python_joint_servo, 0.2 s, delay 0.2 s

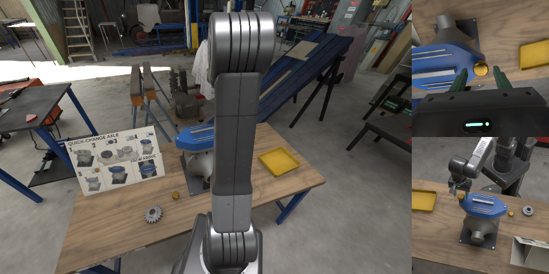R joints -18 29 80 0 71 167, 546 91 339, 0 0 -100, 51 -86 0, 56. Torso joints 464. Camera -88 23 793, 72 20 -67, 27 -96 0
arm.servo_j([-0.316, 0.504, 1.393, 0.000, 1.243, 2.918])
arm.gripper.move(0.056)
torso.move(0.464)

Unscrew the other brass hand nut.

arm.servo_j([-0.316, 0.534, 1.433, 0.000, 1.173, 2.918])
